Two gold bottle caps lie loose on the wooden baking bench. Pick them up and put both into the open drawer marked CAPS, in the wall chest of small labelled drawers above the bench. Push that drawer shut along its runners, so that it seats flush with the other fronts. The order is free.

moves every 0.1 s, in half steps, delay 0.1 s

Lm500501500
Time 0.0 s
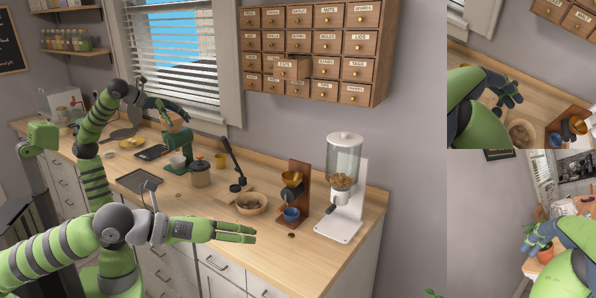C525 R491618400553562559582480447118t515472641i523610644m506610644e353630371 L449600544569562463467482407118t515527641i523390644m506390644e341631567

L497512505503498503500t500495502i500506500m500506500
L493534517508494509500t500489502i500512500m500512500
L488562529515490516500t500489502i500512500m500512500
R499498501 L485584537520484522500t500492503i500512500m500512500
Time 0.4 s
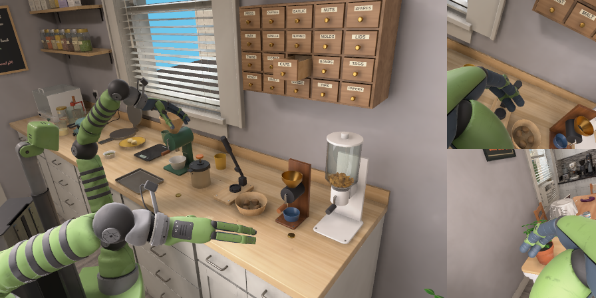C525 R491618400553562559582480447118t515472641i523610644m506610644e353630371 L449603546568565466469484406106t515520643i523399644m506399644e340631567

L479598543526480523500t500490500i500512500m500512500
L478606547529476520500i500512500m500512500
L475608550532474517500t500495498i500512500m500512500
L473608551532472514500t500495500i500512500m500512500e458516498
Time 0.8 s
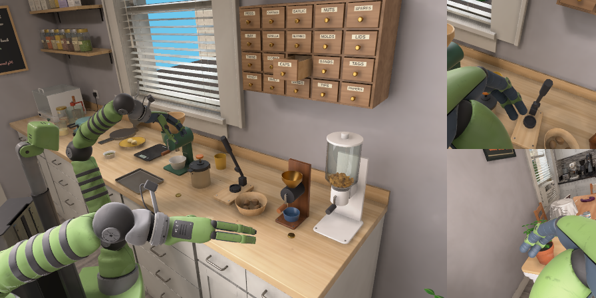C525 R491618400552562559582480447118t515472641i523610644m506610644e354630371 L446619553563576483481493402082t515509645i523412644m506412644e334633567

L473608551530472513500t500493499i500512500m500512500
L472608552529472512500t500491499i500512500m500512500
L472610552526472511500t500493500i500511500m500511500
L472608552522472513500t500491501i500505500m500505500
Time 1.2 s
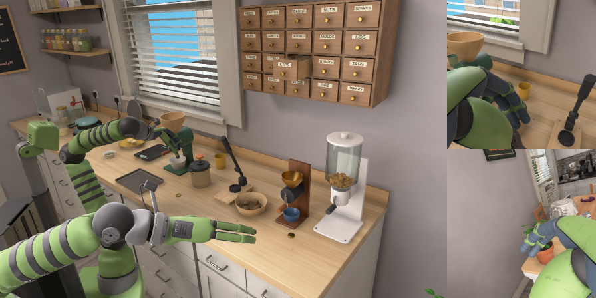C525 R491618400552562559582480447118t515472641i523610644m506610644e354630371 L440641565556582511499513401059t515503644i523429644m506429644e326636566

L473610554518472517500t500488502i500503500m500503500
L474608555513474518500t500488501e496498490
L477610555509476522500t500499500e505494493
L477610555504478523500t500493501i499506498m500504499e513490494
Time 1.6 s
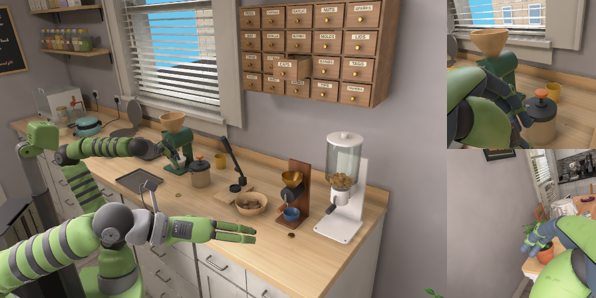C525 R491618400553562559582480447118t515472641i523610644m506610644e354630371 L435659574547584527512524404043t515491646i523434644m506433644e322636563

L479610554500478527500t499497500i500501500m500501500e525484491
L480610556497478530500t500495500i500499500
L481610554491480532500t500498500i500499500m500499500
L483612556488480535500t500498500i500499500m500499500
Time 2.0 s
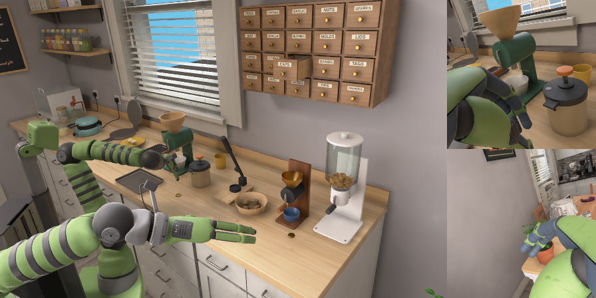C525 R491618400553562559582480447118t515472641i523610644m506610644e353630371 L430681586526591533522528407036t515486646i523435643m506435644e325634562

L483608553488482535500
L486602550487482533500
L488586543488486529500
L490568533489488523500
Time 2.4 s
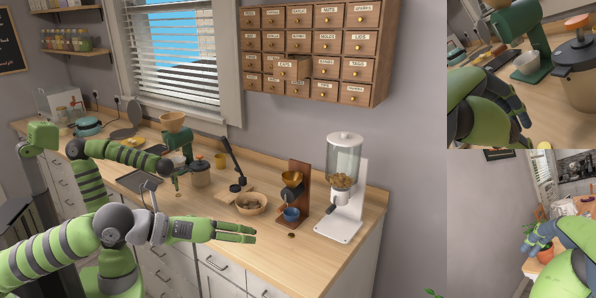C525 R491618400553562559582480447118t515472641i523610644m506610644e353630371 L426701595503596527527525407035t515484646i523435643m506434644e336630561

L493544522493492517500
L497522511
hold
hold
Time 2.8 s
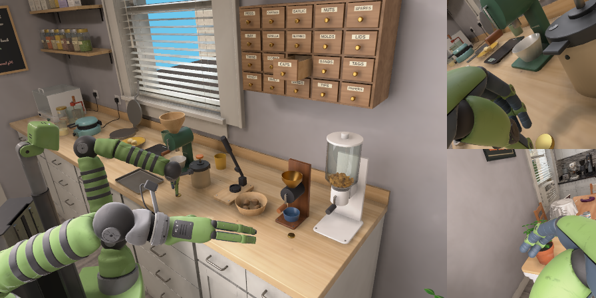C525 R491618400553562559582480447118t515472641i523610644m506610644e353630371 L424709598493597523529524408035t515484646i523435643m506434644e345628562

hold
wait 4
L501502507493500498500
L503504516485500495500
L503508524475500493500
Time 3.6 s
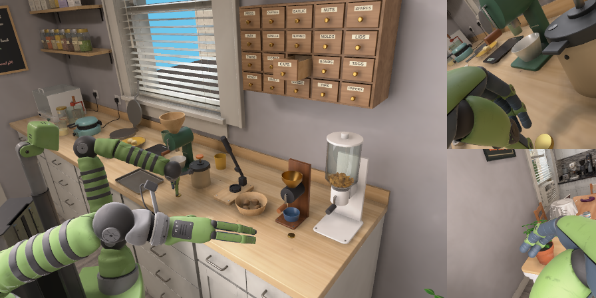C525 R491618400553562559582480447118t515472641i523610644m506610644e353630371 L424709598493597523529524407035t515484646i523435643m506434644e345628562

L503512527469500490500
L503516524468500488500
L502520520469500490500
L499522511476500492500
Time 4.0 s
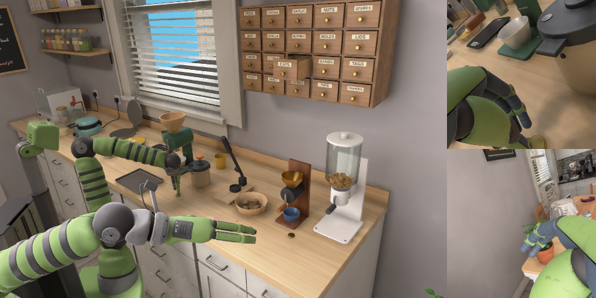C525 R491618400553562559582480447118t515472641i523610644m506610644e353630371 L425711602498600506530506405035t515484646i523435643m506434644e342628562

L498524507485500495500
L498524504492500497500
L499522501
L500514500
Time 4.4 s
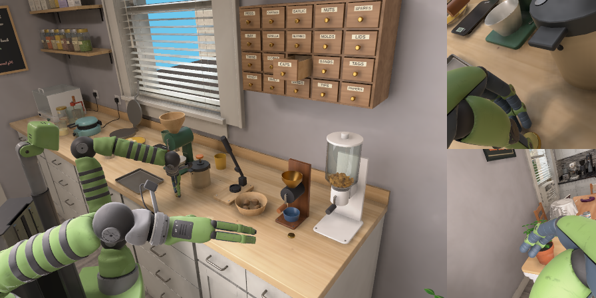C525 R491618400553562559582480447118t515472641i523610644m506610644e353630371 L426716603502600494530493405035t515484646i523435643m506434644e341629563

hold
Li500499501
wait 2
L508500482500502500500i501498501
L518498463500504500500
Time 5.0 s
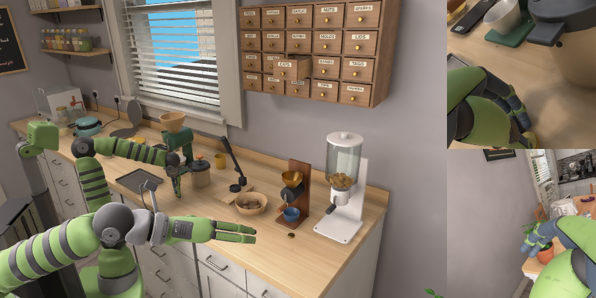C525 R491618400553562559582480447118t515472641i523610644m506610644e353630371 L426717603502600494530494405034t515484646i523435643m506434643e342629563

L529498442499506501500
L533500432499506501500
L537500427499506501500
L538500423499506499500
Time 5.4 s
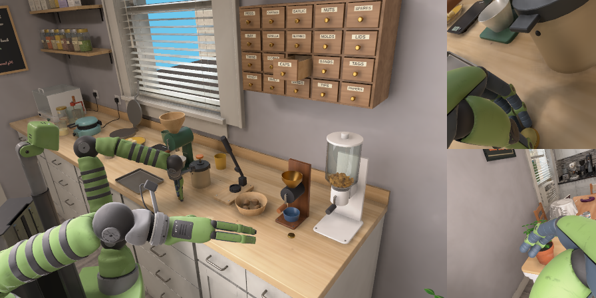C525 R491618400553562559582480447118t515472641i523610644m506610644e353630371 L430716595502600494528494404035t515484646i524433644m506434643e344628563

L538500420499508499500i500501500
L538500420499508499500
L536500420500510500500
L534500421499510501500
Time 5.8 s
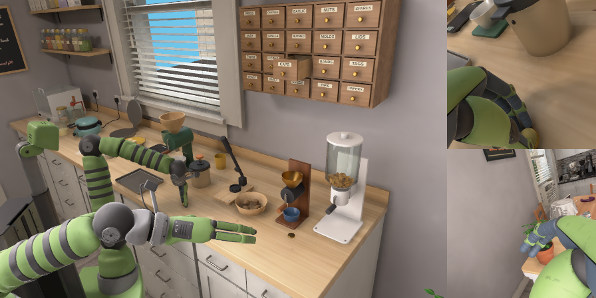C525 R491618400553562559582480447118t515472641i523610644m506610644e353630371 L438716579502600494523494403035t515484646i524434644m506434643e350627564

L533500420499512501500
L533500420497514500500
L530500417499516499500i499501499
L527500417499518499500
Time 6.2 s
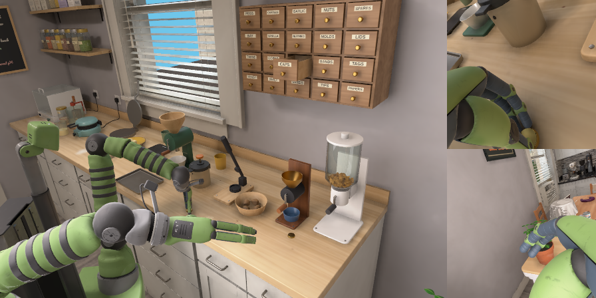C525 R491618400553562559582480447118t515472641i523610644m506610644e353630371 L443716567501600494516494402035t515484646i523434644m506434643e357626563

L524500416500520500500
L523498418500522500500i500499500
L519498419500526500500
L514498423497530500500
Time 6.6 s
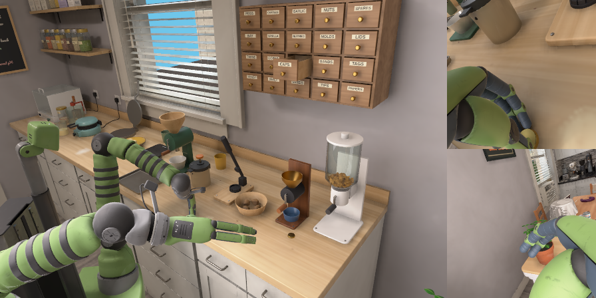C525 R491618400553562559582480447118t515472641i523610644m506610644e353630371 L448716550500600494503494400035t515484646i523434643m506434643e364626562

L508500434497530500500
L503500446500526500500
L501500459504522499500
L499502466511518498500
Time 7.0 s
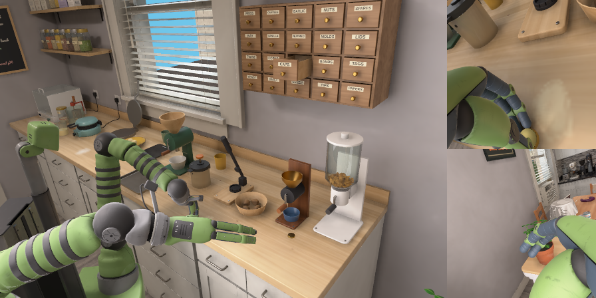C525 R491618400553562559582480447118t515472641i523610644m506610644e353630371 L450716538499600494485494401035t515484646i523434643m506434643e367625561

L497504473520514495500
L496506477532510493500
L495508480537508491500
L497510481540508491500
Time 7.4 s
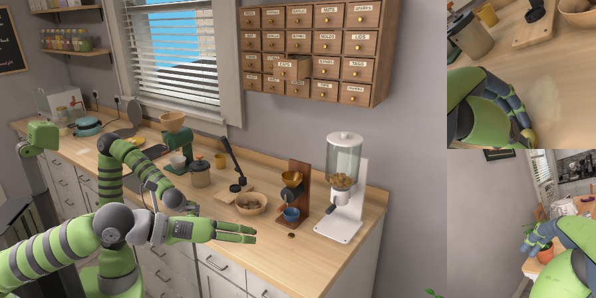C525 R491618400553562559582480447118t515472641i523610644m506610644e353630371 L450717535501600505478505403035t515484646i523434643m506434643e371625559

L497510484539508489500
L496508487536506489500
L496508490532504490500
L497506494526502493500
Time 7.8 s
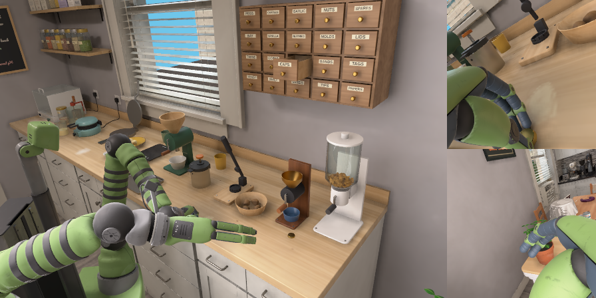C525 R491618400553562559582480447118t515472641i523610644m506610644e353630371 L450719533509595531474532409035t515484646i523434643m506434644e382625554

L497504497
hold
L499500501501500499500
hold
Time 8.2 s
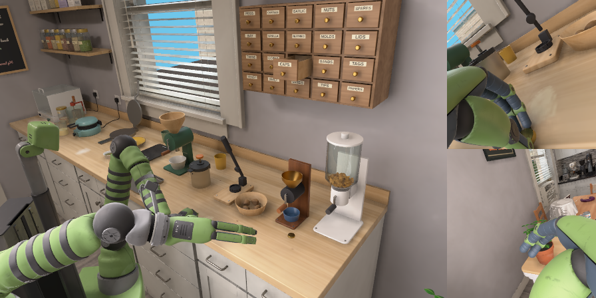C525 R491618400553562559582480447118t515472641i523610644m506610644e353630371 L450719532511591539474540412035t515484646i523434643m506434644e388626551

hold
Lt500497500i500502500m500502500
Lt500495500i500504500m500505500
Lt500495500
Lt499500500i500499500m500505500
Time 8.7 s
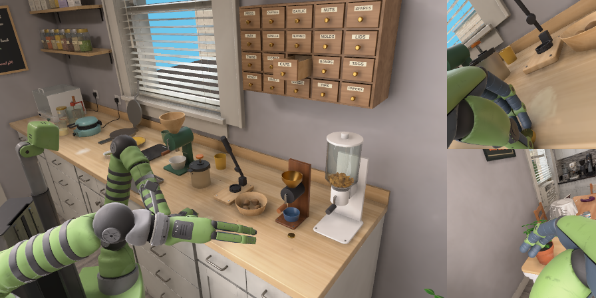C525 R491618400553562559582480447118t515472641i523610644m506610644e353630371 L450719533512591539475541412032t515482647i523436643m506435644e388626551

Lt500498500i500501500m500501499
Lt500496500i500502499m500502499
hold
hold
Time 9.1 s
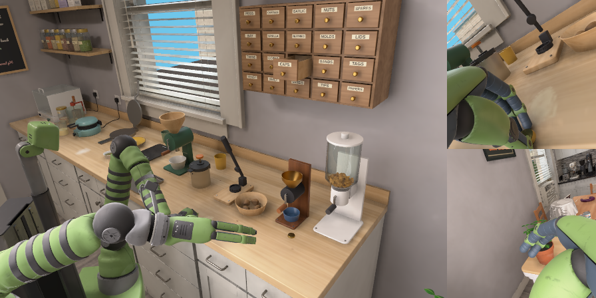C525 R491618400553562559582480447118t515472641i523610644m506610644e353630371 L450719533512591539475541412030t515481647i523436644m506436644e388626551

L499488501
L499474501
L500458503
L504452507
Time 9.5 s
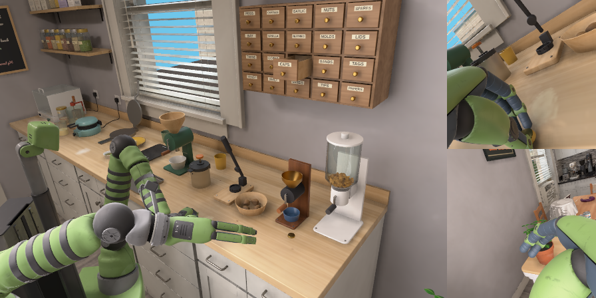C525 R491618400552562559582480447118t515472641i523610644m506610644e353630371 L450718533512591539475541412029t515480647i523436643m506436644e387625551

L512450516
L523450528
L533458540
L543464548
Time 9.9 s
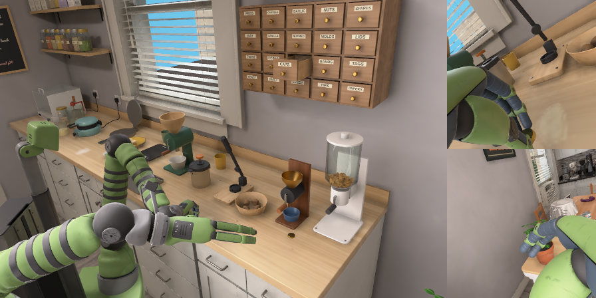C525 R491618400552562559582480447118t515472641i523610644m506610644e353630371 L451710534512591539475541412029t515480647i523436643m506436644e382625554

L547472552
L544478549
L529488533
L512494516
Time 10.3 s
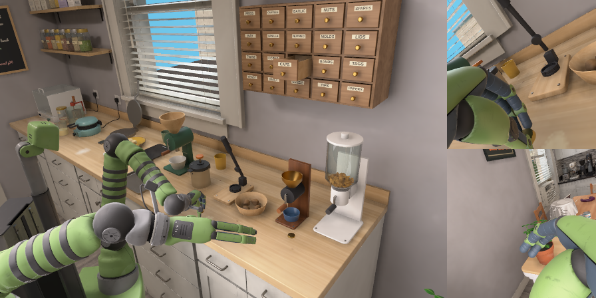C525 R491618400553562559582480447118t515472641i523610644m506610644e353630371 L459704542511591539475540412029t515480647i523436643m506436644e379625556

L501498504
hold
hold
hold
hold
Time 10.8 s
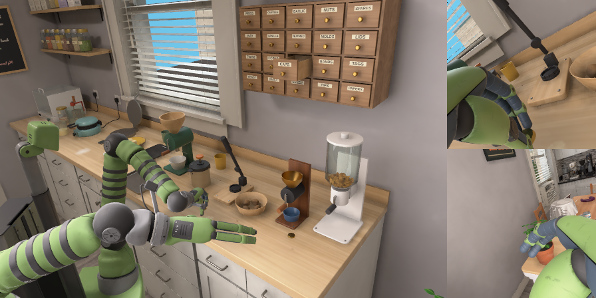C525 R491618400552562559582480447118t515472641i523610644m506610644e353630371 L462703545512591539475541412029t515480647i523436643m506436644e379625557

L497500500
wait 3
R497496500 L499498501
R497492500e500494500 L499492501e500492497
R497482500e500484500 L499482501e500484497
R499472501e500472500 L497472500e501472499
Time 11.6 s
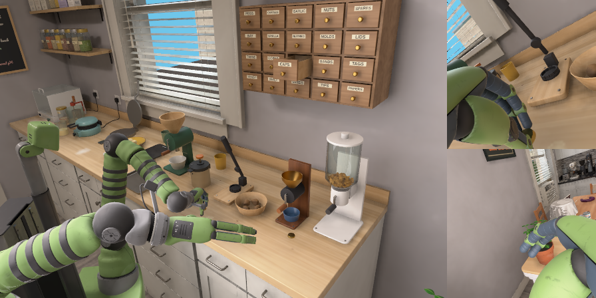C525 R491618399553562559582480447118t515472641i523610644m506610644e353630371 L461703545512591539475541412029t515480647i523436643m506436644e379625557

R499462501e500464500 L497464500e501464499
R499454501e500456500 L497454500e501456499
R497446500e501450501 L499446501t501497500e499450499
R497436500e504448502 L499436501e497448500
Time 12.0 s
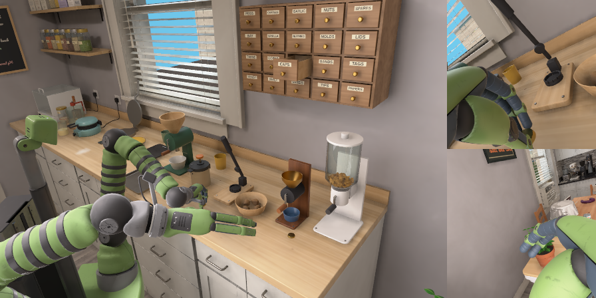C525 R491612399553562559582480447118t515472641i523610644m506610644e354624371 L461697545512591539475541412029t515480647i523436643m506436644e379619556

R497438503e504448502 L499438501e497448500
R497440503e503448500 L499440501e499450501
R499446501e500448500 L499446501e500450500
R499446501e500448500 L497448500e501448499
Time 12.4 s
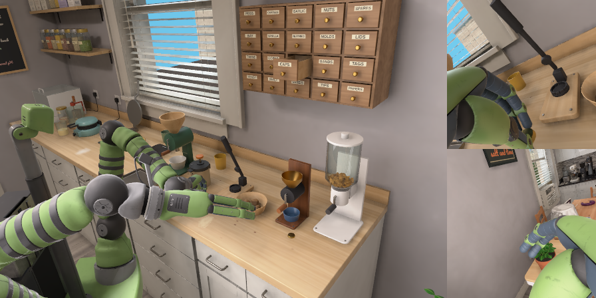C525 R491602400552562559582480447118t515472641i523610644m506610644e354615371 L461686545512591539475541412029t516479647i523436643m506436644e378610557

R499448501e500448500 L497448500e501448499
R499446501e500448500 L497448500e501448499
R497448500e499448499 L499450501e503448500
R497448500e500448500 L499448501e501448499
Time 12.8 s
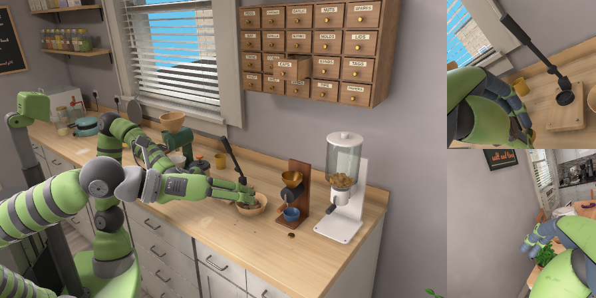C525 R491593400552562559582480447118t515472641i523610644m506610644e354606371 L461678545512591539475541412029t516479647i523436643m506436644e378601557

R497450500e497450500 L499450501e501448499
R499446501e500450500 L499446501e501450499
R497448503e500450500 L499448501e501450499
R497448503e500450500 L499450501e503450500
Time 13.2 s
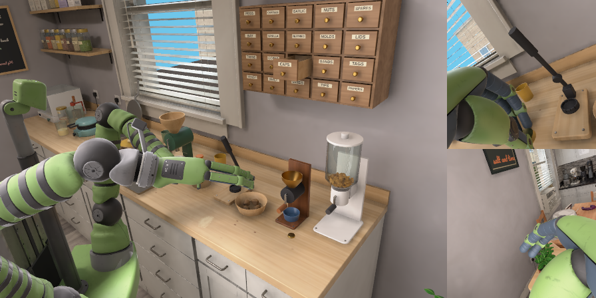C525 R491583399553562559582480447118t515472641i523610644m506610644e354596371 L461668545512591539475541412029t516479647i523436643m506436644e378591557

R497448500e499450501 L497448500e501450499
R497448500e500450500 L497450500e501450499
R499448501e500450500 L499446501e500450500
R497450503e500450500 L499450501e501450499
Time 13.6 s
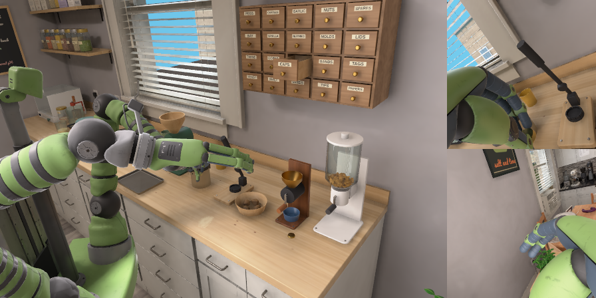C525 R491574399553562559582480447118t515472641i523610644m506610644e354587371 L461659545512591539475541412029t516479647i523436643m506436644e378582557

R499448501e500450500 L499448501e501450499
R497448500e500450500 L497450500e501450499
R497448500e500450500 L497448500e501450499
R496450501e500450500 L497450500e501450499
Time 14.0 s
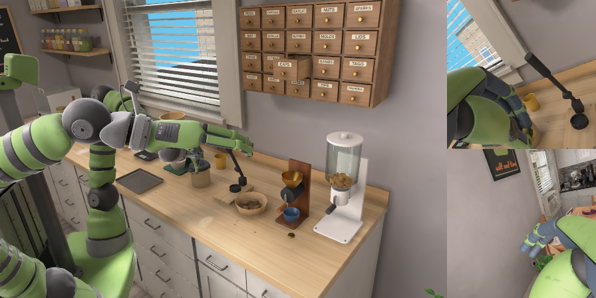C525 R491566399553562559582480447118t515472641i523610644m506610644e354578371 L461651545512591539475541412029t516479647i523436643m506436644e378573557

R497448503e500450500 L499448501e501450499
R497448503e500450500 L499448501e501450499
R499448501e500450500 L499450501e503450500
R497448500e500450500 L499450501e501450499
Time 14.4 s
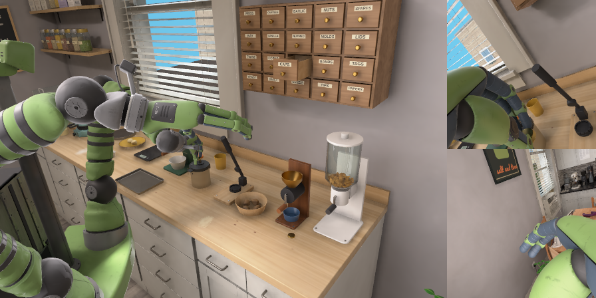C525 R491556400552562559582480447118t515472641i523610644m506610644e354570371 L461641545512591539475541412029t516479647i523436643m506436644e378564556

R497450500e500450500 L499450501e501450499
R497452500e497450500 L499452501e501450499
R499458501e496450498 L496458501e504450499
R497464503e496456498 L496466501t499498500m500503499e507456499
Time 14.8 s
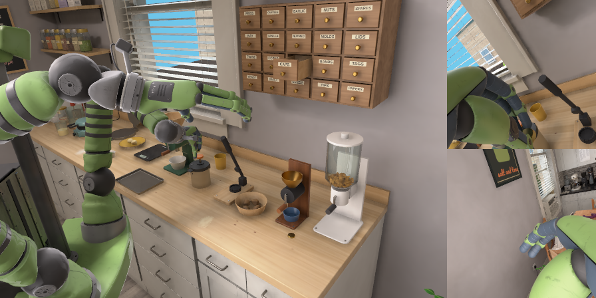C525 R491547399552562559582480447118t515472641i523610644m506610644e354561371 L462632545512591539475541412029t516479647i523436643m506436644e378556556

R497474503e497470500 L497476500e504470499
Re497486500 L499486501e503484500
L499494501e500496500
hold
